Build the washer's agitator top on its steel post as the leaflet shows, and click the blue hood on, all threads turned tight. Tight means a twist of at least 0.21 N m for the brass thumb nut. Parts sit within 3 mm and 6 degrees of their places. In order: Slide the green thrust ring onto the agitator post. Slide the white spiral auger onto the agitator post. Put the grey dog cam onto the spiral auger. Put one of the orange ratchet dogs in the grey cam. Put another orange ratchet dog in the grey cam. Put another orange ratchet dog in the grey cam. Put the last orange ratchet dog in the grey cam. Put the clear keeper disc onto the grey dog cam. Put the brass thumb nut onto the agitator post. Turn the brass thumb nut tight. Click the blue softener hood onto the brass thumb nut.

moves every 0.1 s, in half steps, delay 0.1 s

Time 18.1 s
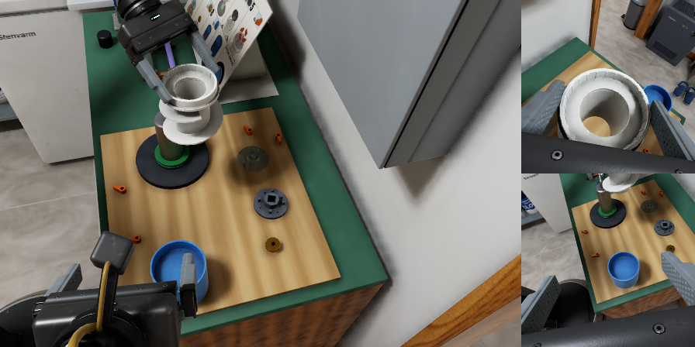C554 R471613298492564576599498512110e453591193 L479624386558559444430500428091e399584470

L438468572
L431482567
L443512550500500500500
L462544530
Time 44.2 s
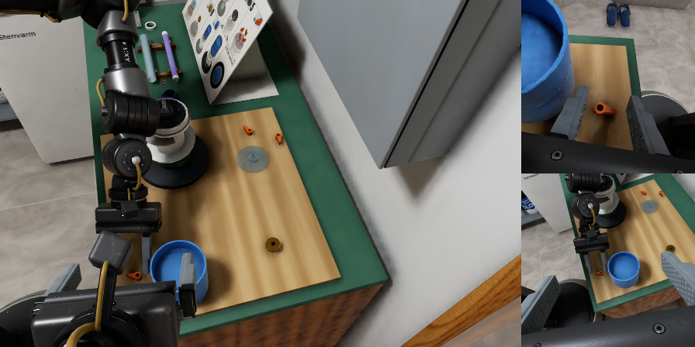C554 R471612298492564576599498512110e454591193 L451696330504570429400500495042e436620435

hold
L498510499
L496522498500498500500
L496526498
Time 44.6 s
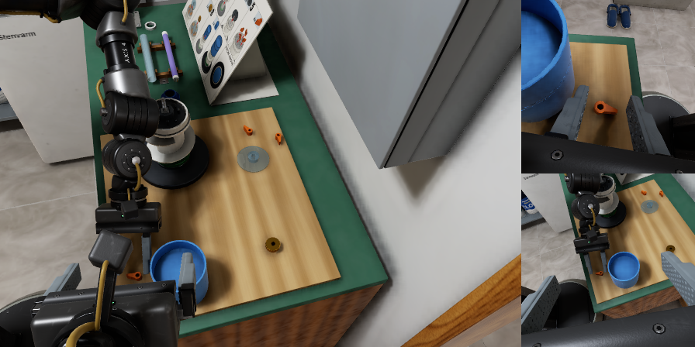C554 R471612298492565576599498512110e454591193 L451698330504570429400500494042e435622435

L497522501
L499514502
hold
hold
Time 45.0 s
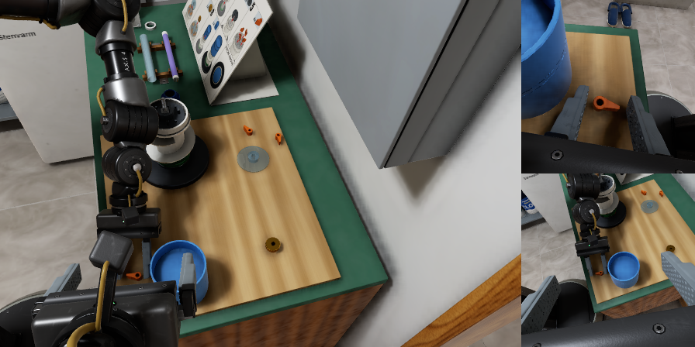C554 R471612298492565576599498512110e454591193 L450701330505570429400500493042e434624434

L500500500500500500460
L500500500500500500460
L500500500500500500460
L500500500500500500462
hold
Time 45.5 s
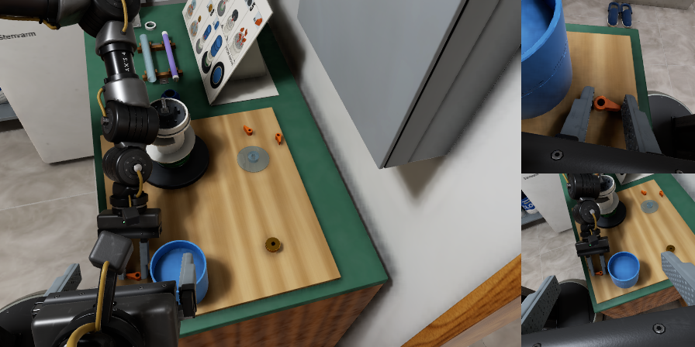C554 R471612298492564576599498512110e454591193 L451702330505570429400500494028e434624434

hold
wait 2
L499476502
L500450506e507464514
L502434531e499444534
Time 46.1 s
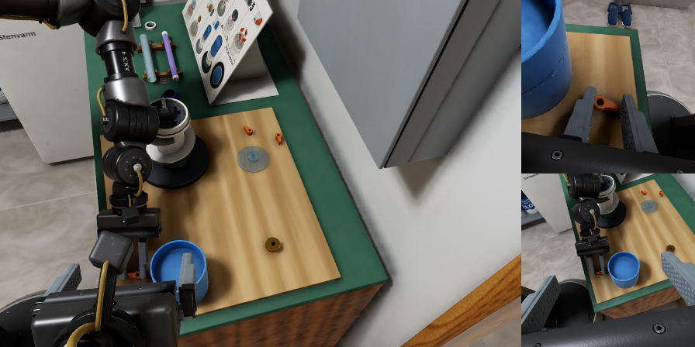C554 R471613298492564576599498512110e454591193 L450700330505570429400500493027e435623435

L505428556
L507432577
L507436587
L508440590
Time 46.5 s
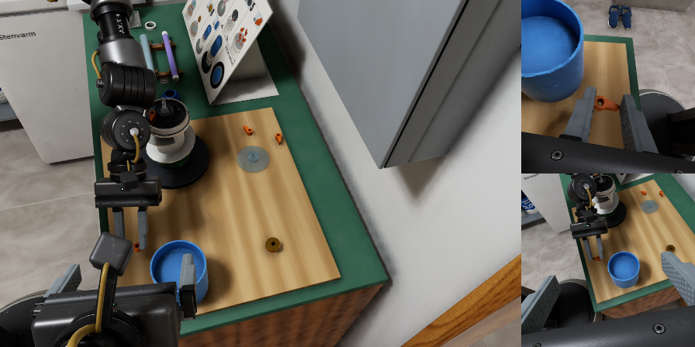C554 R471613298492564576599498512110e453591193 L452685341505570429400501493027e431610445

L508440590
L508440590
L508442590e443444548
L508442590
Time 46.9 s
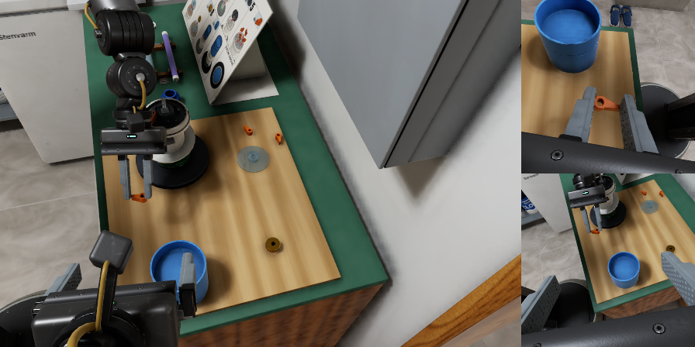C554 R471612298492564576599498512110e453591193 L453672361505570429400501493027e419598459

L508442590
L510440591
L510440591
L508440590
